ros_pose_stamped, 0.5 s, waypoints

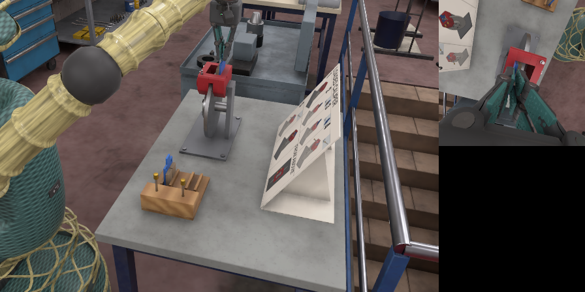R 651 278 298, 0 0 -100, -100 6 0, 5. Camera 812 -830 753, -11 81 -58, 98 17 5
pose: {position: {x: 0.6510, y: 0.2775, z: 0.2983}, orientation: {x: 0.685, y: -0.729, z: 0.000, w: 0.002}}
gripper: {position: 0.0049}

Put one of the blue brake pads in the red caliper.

pose: {position: {x: 0.6496, y: 0.2774, z: 0.2859}, orientation: {x: 0.684, y: -0.729, z: -0.001, w: 0.000}}
gripper: {position: 0.0000}
